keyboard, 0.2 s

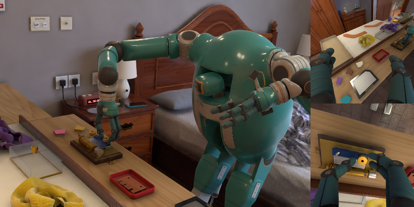R -145 563 1294, 0 100 -1, 81 -1 -59, 30, tips 0 -24 146, 12 23 147, -12 24 147. L 195 323 932, -91 41 -8, -1 17 99, 126, tips 0 75 145, 12 -74 147, -12 -74 147. Base. Camera 630, 2 31 95, 100 -7 0

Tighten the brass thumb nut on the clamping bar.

R> r2 s1 q26
